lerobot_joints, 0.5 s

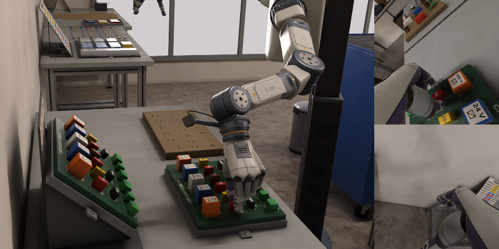R joints 114 27 -98 92 -102 77 -112, 614 -64 327, 0 0 -100, 100 0 0, 96, tips 15 -12 123, 21 106 124, 4 106 125, -13 107 122, -28 104 102. L joints -24 68 41 47 31 -71 68, 177 917 46, 0 1 -100, 44 -90 0, 8, tips 14 -31 124, 17 -64 125, 7 -45 63, -10 -43 56, -22 -42 51. Torso joints 727. Base. Camera 149 1815 554, 14 -93 -35, -99 -17 4
{"right_j1.pos": 114.2, "right_j2.pos": 26.6, "right_j3.pos": -97.5, "right_j4.pos": 92.3, "right_j5.pos": -102.2, "right_j6.pos": 77.4, "right_j7.pos": -112.2, "right_grip.pos": 100, "right_thumb_x.pos": 14.9, "right_thumb_y.pos": -12.0, "right_thumb_z.pos": 123.1, "right_index_x.pos": 21.1, "right_index_y.pos": 105.6, "right_index_z.pos": 124.2, "right_middle_x.pos": 3.9, "right_middle_y.pos": 106.3, "right_middle_z.pos": 125.3, "right_ring_x.pos": -12.5, "right_ring_y.pos": 106.7, "right_ring_z.pos": 121.6, "right_little_x.pos": -28.1, "right_little_y.pos": 104.4, "right_little_z.pos": 102.2, "left_j1.pos": -24.2, "left_j2.pos": 68.1, "left_j3.pos": 41.5, "left_j4.pos": 47.2, "left_j5.pos": 30.9, "left_j6.pos": -70.9, "left_j7.pos": 68.5, "left_grip.pos": 8, "left_thumb_x.pos": 14.4, "left_thumb_y.pos": -31.1, "left_thumb_z.pos": 124.5, "left_index_x.pos": 16.5, "left_index_y.pos": -63.5, "left_index_z.pos": 125.3, "left_middle_x.pos": 6.7, "left_middle_y.pos": -44.6, "left_middle_z.pos": 62.6, "left_ring_x.pos": -9.9, "left_ring_y.pos": -43.2, "left_ring_z.pos": 55.7, "left_little_x.pos": -22.0, "left_little_y.pos": -42.1, "left_little_z.pos": 51.0, "t1.pos": 727.3, "forward.pos": 0.0, "left.pos": 0.0, "turn_left.pos": 0.0}

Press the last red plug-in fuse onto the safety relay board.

{"right_j1.pos": 114.3, "right_j2.pos": 26.7, "right_j3.pos": -97.5, "right_j4.pos": 92.5, "right_j5.pos": -102.2, "right_j6.pos": 77.4, "right_j7.pos": -112.1, "right_grip.pos": 100, "right_thumb_x.pos": 14.9, "right_thumb_y.pos": -12.0, "right_thumb_z.pos": 123.1, "right_index_x.pos": 21.1, "right_index_y.pos": 105.6, "right_index_z.pos": 124.2, "right_middle_x.pos": 3.9, "right_middle_y.pos": 106.3, "right_middle_z.pos": 125.3, "right_ring_x.pos": -12.6, "right_ring_y.pos": 106.7, "right_ring_z.pos": 121.6, "right_little_x.pos": -28.1, "right_little_y.pos": 104.3, "right_little_z.pos": 102.2, "left_j1.pos": -31.1, "left_j2.pos": 65.9, "left_j3.pos": 52.9, "left_j4.pos": 54.8, "left_j5.pos": 30.2, "left_j6.pos": -75.6, "left_j7.pos": 66.0, "left_grip.pos": 10, "left_thumb_x.pos": 14.6, "left_thumb_y.pos": -29.7, "left_thumb_z.pos": 124.4, "left_index_x.pos": 15.5, "left_index_y.pos": -63.5, "left_index_z.pos": 125.3, "left_middle_x.pos": 6.2, "left_middle_y.pos": -44.8, "left_middle_z.pos": 70.7, "left_ring_x.pos": -9.8, "left_ring_y.pos": -39.4, "left_ring_z.pos": 64.0, "left_little_x.pos": -21.2, "left_little_y.pos": -39.6, "left_little_z.pos": 58.0, "t1.pos": 727.2, "forward.pos": 0.0, "left.pos": 0.0, "turn_left.pos": 0.0}
